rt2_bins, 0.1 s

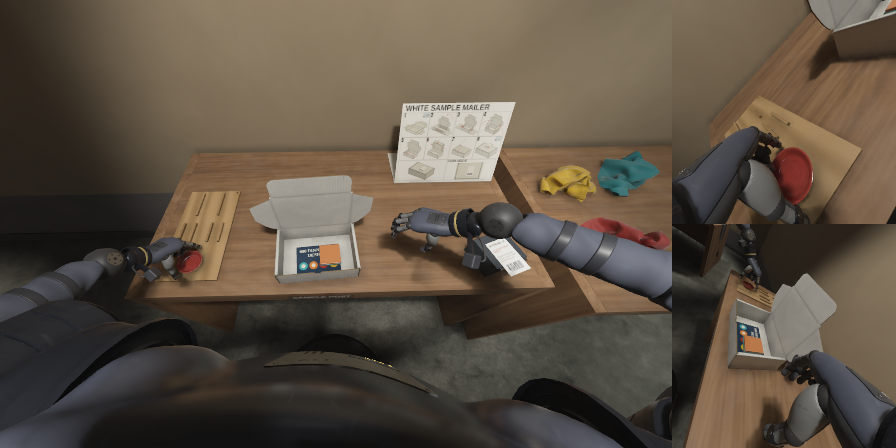R 441 -149 172, 5 13 -99, 36 92 14, 72, tips 15 3 124, 21 90 126, 4 90 126, -12 92 121, -27 93 108. L 343 533 38, 0 -1 -100, -98 20 0, 68, tips 15 10 123, 15 -103 125, 6 -44 74, -10 -41 66, -21 -39 60. Base. Head 8 57. Camera 119 10 721, 53 8 -84, 14 -99 0

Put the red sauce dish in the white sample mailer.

0 128 128 128 128 128 128 65 128 128 128 128 128 128 128 128 128 128 128 128 128 128 128 127 128 127 128 128 128 76 128 128 128 128 128 128 128 128 128 128 128 128 128 128 128 128 128 128 128 128
